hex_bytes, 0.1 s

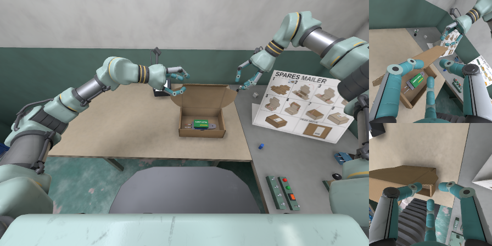R 277 361 516, -37 93 1, 78 32 -54, 40, tips 0 -28 146, 24 14 146, -24 14 146. L -5 314 463, 86 39 33, 46 -87 -19, 40, tips 0 30 146, 22 -11 145, -25 -15 146. Base. Head 0 52. Camera 603, 0 79 61, 100 0 0

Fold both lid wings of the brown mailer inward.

800800800800800800B6E8008008008008008008008008008207AD7B08A77C0787B70800800800800800800800800800800800800800800
